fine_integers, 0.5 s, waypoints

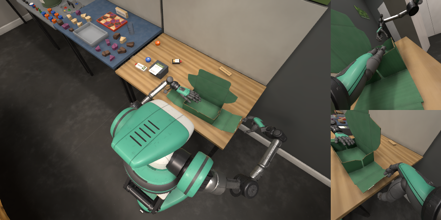R 549 -316 84, -20 47 -86, 86 50 7, 60, tips 15 9 125, 23 84 126, 6 85 125, -10 40 66, -21 39 60. L 528 108 9, -9 -50 -86, -13 86 -49, 29, tips 56 -104 74, 27 -143 97, 4 -153 102, -18 -144 98, -40 -121 87. Base. Camera -95 -187 1124, 37 31 -88, 59 -80 -4
54928,-31634,8367,-13172,-23371,-4419,6005,1476,940,12478,2345,8403,12557,621,8487,12535,-980,4022,6643,-2124,3880,6007,52791,10803,938,1541,-29136,7827,2923,5555,-10381,7448,2662,-14303,9707,444,-15304,10170,-1791,-14448,9772,-3968,-12133,8670,0,0,0

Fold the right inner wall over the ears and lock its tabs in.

55098,-30005,2942,-13970,-23148,-4055,6019,1489,905,12478,2341,8423,12557,617,8405,12599,-983,4024,6654,-2099,3883,6014,52579,10781,-229,1575,-28993,7755,3110,5849,-10166,7601,2671,-14315,9694,442,-15387,10145,-1799,-14450,9767,-4072,-12124,8679,3,5,-1
